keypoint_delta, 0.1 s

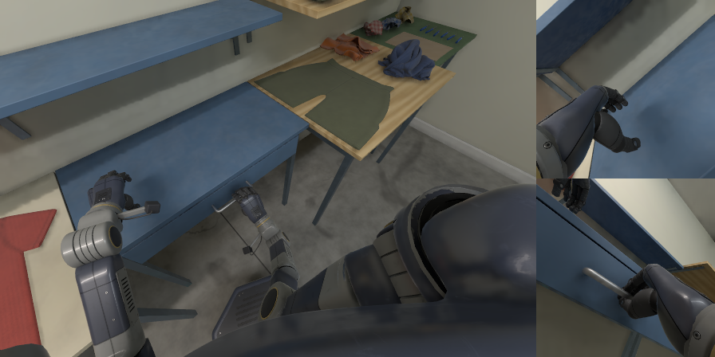R -124 667 372, -61 33 72, -21 -95 25, 0, tips 15 42 122, 21 49 125, 5 45 123, -12 49 119, -28 55 109. L -397 499 286, -22 88 42, 40 47 -78, 68, tips 15 -5 124, 21 -88 126, 4 -88 125, -12 -89 121, -27 -89 109. Base. Head -18 56. Camera 1374, 0 83 56, 100 0 0

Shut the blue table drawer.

R495498505501499501501499501t505532482i498483490m500494496r501500501l500499500 L500500500498498504502502496t500500500i500500500m500500500r500500501l500498500 B500500500 E501500
